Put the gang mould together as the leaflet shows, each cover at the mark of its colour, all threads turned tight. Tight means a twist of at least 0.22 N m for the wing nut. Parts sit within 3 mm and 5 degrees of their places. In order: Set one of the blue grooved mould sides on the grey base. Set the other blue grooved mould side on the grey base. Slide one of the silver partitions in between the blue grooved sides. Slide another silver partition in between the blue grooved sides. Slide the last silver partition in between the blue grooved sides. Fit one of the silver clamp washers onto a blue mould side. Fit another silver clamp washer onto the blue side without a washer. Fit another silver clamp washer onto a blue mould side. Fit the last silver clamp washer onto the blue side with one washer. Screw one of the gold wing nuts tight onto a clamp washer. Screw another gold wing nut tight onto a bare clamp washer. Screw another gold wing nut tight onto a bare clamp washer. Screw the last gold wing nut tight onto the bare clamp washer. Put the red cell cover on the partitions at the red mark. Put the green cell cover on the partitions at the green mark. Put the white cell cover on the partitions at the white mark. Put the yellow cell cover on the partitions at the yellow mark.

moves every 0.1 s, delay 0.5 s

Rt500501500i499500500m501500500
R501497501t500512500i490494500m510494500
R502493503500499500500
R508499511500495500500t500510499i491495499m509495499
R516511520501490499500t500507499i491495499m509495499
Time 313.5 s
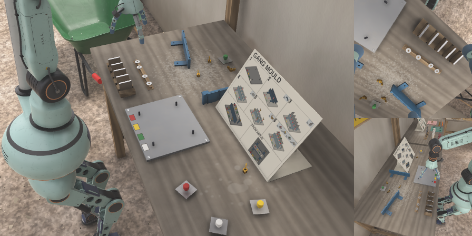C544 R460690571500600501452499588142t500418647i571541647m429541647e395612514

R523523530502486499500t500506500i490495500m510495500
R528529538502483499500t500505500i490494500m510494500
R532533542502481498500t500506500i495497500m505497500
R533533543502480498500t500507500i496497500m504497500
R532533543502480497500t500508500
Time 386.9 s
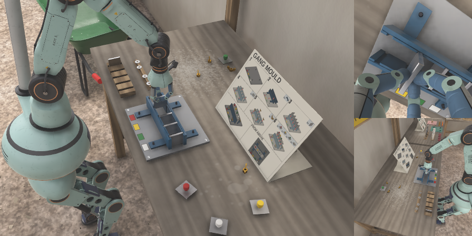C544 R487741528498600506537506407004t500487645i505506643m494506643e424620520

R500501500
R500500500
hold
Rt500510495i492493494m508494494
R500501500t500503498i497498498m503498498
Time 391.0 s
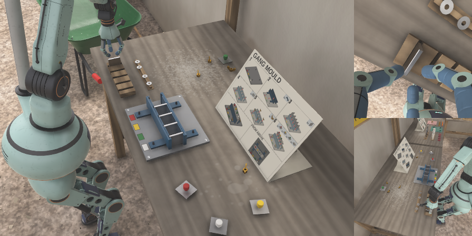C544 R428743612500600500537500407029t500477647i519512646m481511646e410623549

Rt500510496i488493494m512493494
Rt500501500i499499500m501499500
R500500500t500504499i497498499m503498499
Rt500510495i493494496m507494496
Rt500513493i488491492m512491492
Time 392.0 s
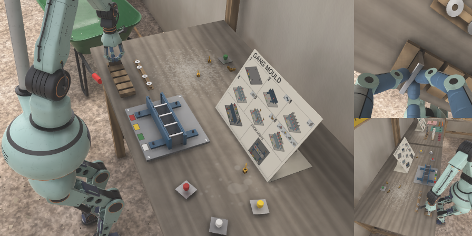C544 R429753613500600500536500407006t500486645i507506643m493506643e413627555

R500489500t500513493
R501479498
R507477490
R516479479
R525483467501500500500
R531487458
R533489454
R534489453500500500500
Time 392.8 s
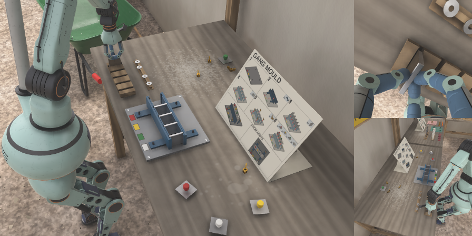C544 R429748613500600500536500407004t500487646i506506643m494506643e412625553

R534489453501500500500
R535489453
R534490454500500500500
R534490453500500500500
R535489454
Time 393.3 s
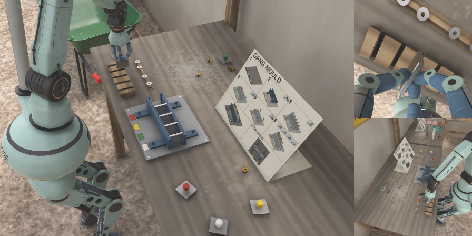C544 R443740595500600502536502407004t500487646i506506643m494506643e412619537

R535489454500500500500
R534490454
R533491456500500500500
R527497464
R521503473
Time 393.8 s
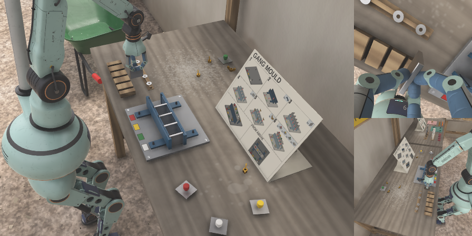C544 R462734568499600504536504407004t500487646i506506643m494506643e409615525

R511511487
R503516496500500499500
R500511500
hold
hold
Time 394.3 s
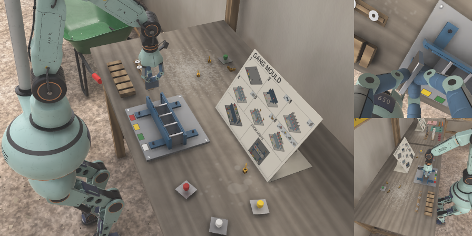C544 R479730544498600506536506407004t500487646i506506643m494506643e412616522

R499504500500500501500
R499509501
R500509501501499501500
R500509500
R499514500500500500500
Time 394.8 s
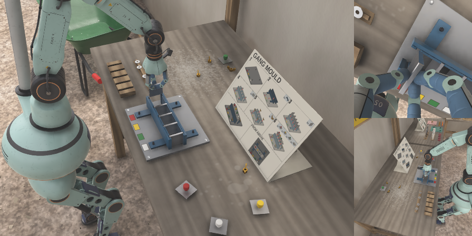C544 R482735541499600506536506407004t500487646i506506643m494506643e416617522

R499519501
R500522501
R500521500
R500516500t500514493i489491492m511491492
R500509500
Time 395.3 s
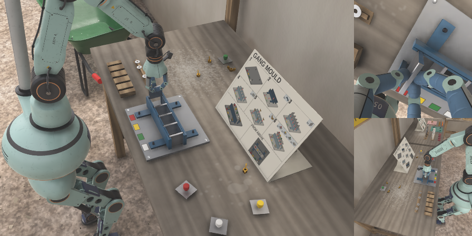C544 R482739541498600506537507407004t500487646i506506643m494506643e420618523

R499504500
hold
R500500500
hold
Rt500510495i491493494m508493494
